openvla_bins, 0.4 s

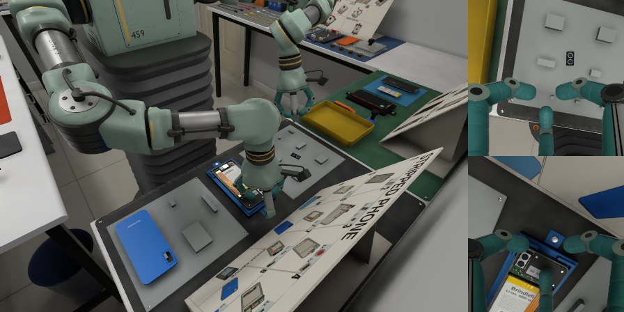R 75 112 599, 14 75 65, -78 49 -40, 45, tips 0 -31 133, 27 16 132, -26 15 131. L 185 -114 733, 21 84 50, -17 53 -83, 27, tips 0 21 133, 19 -11 132, -18 -10 133. Base. Camera 517, 1 -72 -70

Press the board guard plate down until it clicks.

128 131 132 128 128 128 84 128 128 128 128 128 128 128 129 129 128 128 128 128 128 128 48 128 128 128 128 128 128 128 128 128 128 128 128
